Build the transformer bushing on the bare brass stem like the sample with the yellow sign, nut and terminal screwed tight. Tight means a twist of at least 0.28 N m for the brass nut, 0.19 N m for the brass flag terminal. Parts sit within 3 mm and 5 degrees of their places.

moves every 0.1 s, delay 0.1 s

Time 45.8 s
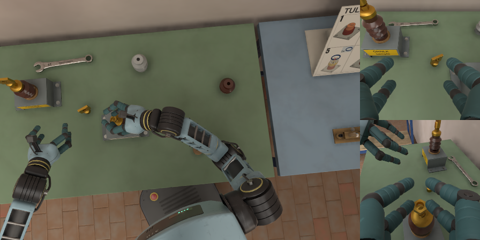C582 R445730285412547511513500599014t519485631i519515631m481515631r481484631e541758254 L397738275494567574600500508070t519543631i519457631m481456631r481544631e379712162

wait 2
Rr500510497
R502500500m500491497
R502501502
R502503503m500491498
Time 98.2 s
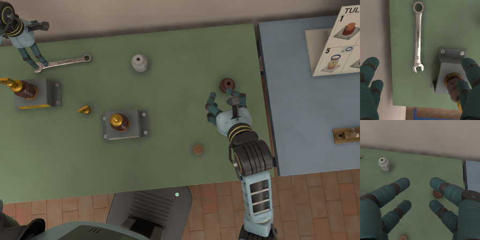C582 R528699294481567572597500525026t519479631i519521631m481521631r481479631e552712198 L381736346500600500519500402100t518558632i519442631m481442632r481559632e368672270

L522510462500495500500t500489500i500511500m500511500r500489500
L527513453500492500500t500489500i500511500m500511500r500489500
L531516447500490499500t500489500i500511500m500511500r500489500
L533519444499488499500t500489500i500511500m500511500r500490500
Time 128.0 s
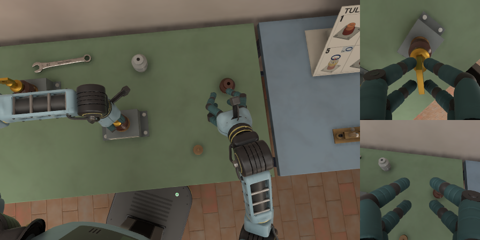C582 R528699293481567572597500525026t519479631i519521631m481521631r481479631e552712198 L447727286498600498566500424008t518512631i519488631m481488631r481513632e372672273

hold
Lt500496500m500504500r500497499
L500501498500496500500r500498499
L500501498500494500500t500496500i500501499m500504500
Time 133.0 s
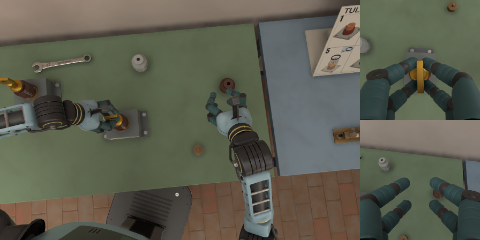C582 R528699294481567572597500525026t519479631i519521631m481521631r481479631e552712198 L446728286547588505511500401001t519508630i519490632m481493631r481510632e350667254

L500499500500516500500t500471479m500542462
L500498499501514500500i500545459m500540464
L500498498501510499500t499472480m500539465r500454459
Lm500538466
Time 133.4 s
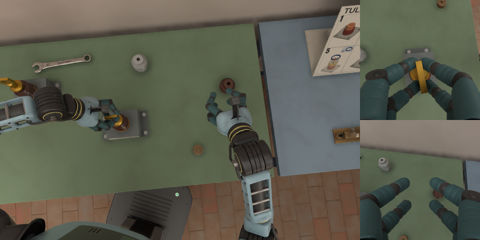C582 R528699294481567572597500525026t519479631i519521631m481521631r481479631e552712198 L446728286547588498497499400001t519507629i519489632m481496630r481513632e351668255

L500498498501504500500
hold
Lt500473481m500537467r500452458
hold
L500499497501497500500t500485492i500528484m500521487r500471484
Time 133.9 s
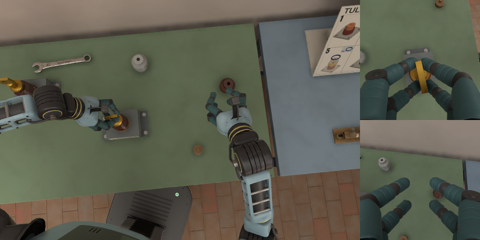C582 R528699294481567572597500525026t519479631i519521631m481521631r481479631e552712198 L446728286547588497496499400001t519507629i519489632m481496630r481514632e351668255

L500499497501485500500t499500500i500499500m500501500r500501500
L500499496501480500500t500502500i500498500m500498500r500502500
L500499497501485500500t500503499i500495500m500497499r500505500
L500497497t500509500i500490500m500489499r500509500
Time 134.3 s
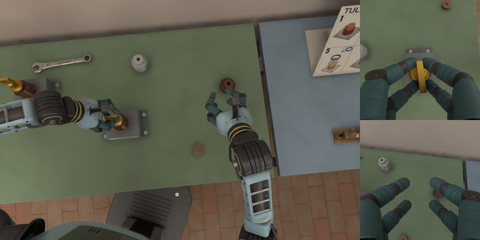C582 R528699293481567572597500525026t519479631i519521631m481521631r481479631e552712198 L446728286547588506512500401006t519510630i519488632m481492631r481515632e350667254

L500495499500498500500t499511500i500492499m500488499r500506499
L500491499t499508501m500489500r500503499
L500487499t500503500m500495500r500500499
L500483498t500500501
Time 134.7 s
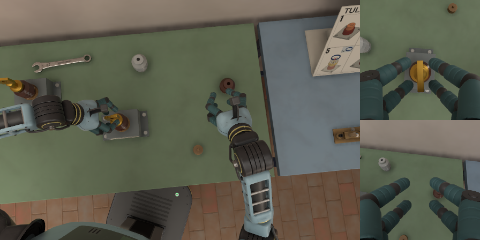C582 R528699294481567572597500525026t519479631i519521631m481521631r481479631e552712198 L446726286547588507516500401024t518520630i519480631m481480631r481521631e349667254

L500479499i500501500
L497478501i500501500
L490481505501499501500
L477488510503498501500m500501501
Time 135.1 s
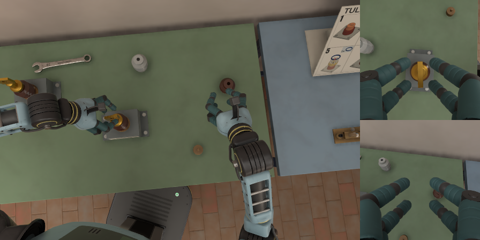C582 R528699293481567572597500525026t519479631i519521631m481521631r481479631e552712198 L445720286547588507516500401024t519520631i519480631m481479631r481521631e348665253

L462497515507496502500
L448506514510495503500
L439511511513493505500
L435514503514492506500
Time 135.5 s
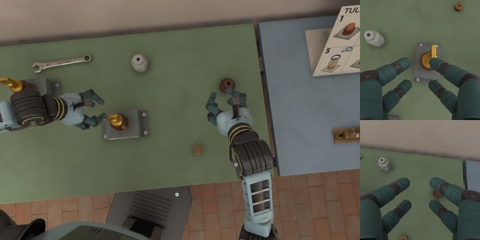C582 R528699294481567572597500526026t519479631i519521631m481521631r481479631e552712198 L432719291544588516520508402024t519520631i519480631m481480631r481520631e342658241

L437514495513493505500e483470444
L446512488510494504500
L458508486
L472504487503498502500
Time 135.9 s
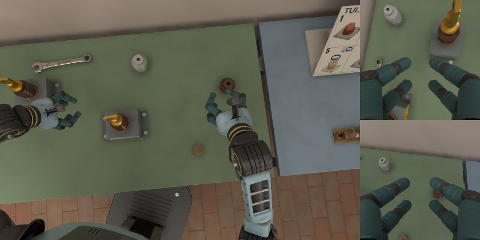C582 R528699293481567572597500526026t519479631i519521631m481521631r481479631e552712198 L412724290538587532527523406023t519520631i519480631m481480631r481520631e337648224

hold
hold
L499500498
hold
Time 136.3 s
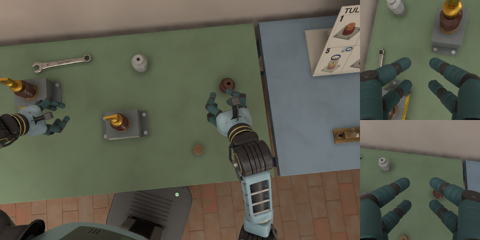C582 R528699294481567572597500525026t519479631i519521631m481521631r481479631e552712198 L407725288536587534528525407023t519520631i519480631m481480631r481520631e337646220

hold
hold
hold
hold
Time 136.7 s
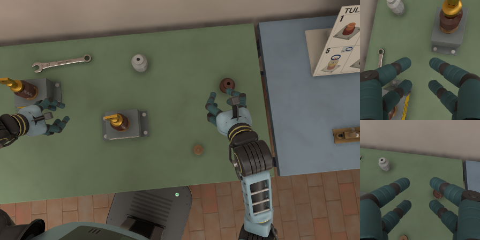C582 R528699293481567572597500525026t519479631i519521631m481521631r481479631e552712198 L407725288536587534528524407023t519520631i519480631m481480631r481520631e337646220

hold
hold
hold
hold
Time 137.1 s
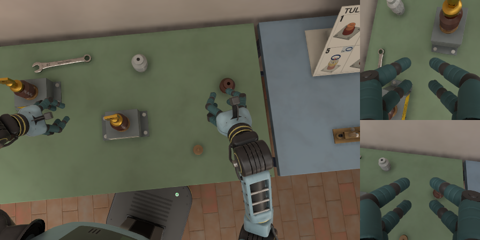C582 R528699294481567572597500525026t519479631i519521631m481521631r481479631e552712198 L407725288536587534528524407023t519520631i519480631m481480631r481520631e337646220

done
